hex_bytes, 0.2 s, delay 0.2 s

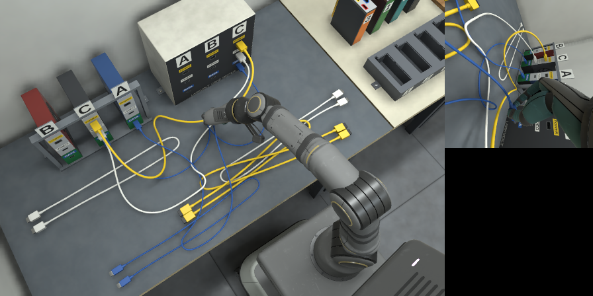R -28 1024 514, -10 87 48, -99 -3 -16, 3, tips 14 28 104, 13 50 106, 6 38 53. Base. Camera 1127, 0 92 38, 100 0 0

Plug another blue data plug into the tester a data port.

7AF8189397328256D7FFF800800800800800800800800800800800800
